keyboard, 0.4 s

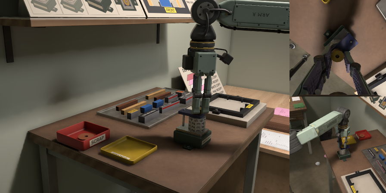R 150 235 755, 0 100 0, -16 0 99, 27. Camera 348, 0 27 96, 100 -1 0

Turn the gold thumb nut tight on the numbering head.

> z15
